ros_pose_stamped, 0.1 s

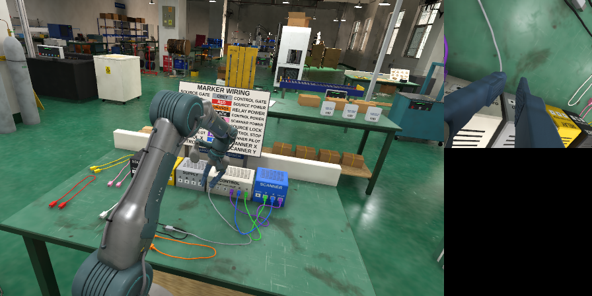R 571 -169 896, 1 28 -96, 0 96 28, 21. Base. Camera -337 -197 1481, 91 -3 -41, 0 -100 8
pose: {position: {x: 0.5712, y: -0.1689, z: 0.8960}, orientation: {x: 0.002, y: 0.990, z: 0.143, w: 0.005}}
gripper: {position: 0.0208}
base: {forward: 0.0000, left: 0.0000, turn_left: 0.000}

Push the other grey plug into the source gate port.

pose: {position: {x: 0.5276, y: -0.1435, z: 0.9037}, orientation: {x: -0.164, y: 0.976, z: 0.142, w: -0.022}}
